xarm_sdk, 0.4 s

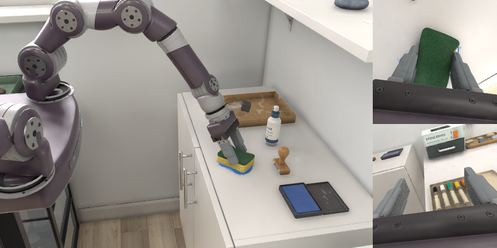R 224 -396 61, 99 -10 -7, -10 -99 -3, 94. L 585 17 33, 39 -31 -87, -62 -79 0, 54. Camera 303 -795 654, 14 84 -52, 99 -16 -1
right.set_servo_cartesian([223.9, -396.3, 60.7, -160.2, -85.7, -25.8])
right.set_gripper_position(850)
left.set_servo_cartesian([584.9, 17.2, 33.1, 179.9, -29.9, -38.0])
left.set_gripper_position(491)

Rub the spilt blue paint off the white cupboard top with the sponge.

right.set_servo_cartesian([223.6, -396.5, 60.6, -160.6, -85.8, -25.4])
left.set_servo_cartesian([584.3, 18.2, 27.8, 180.3, -29.7, -38.0])
left.set_gripper_position(479)
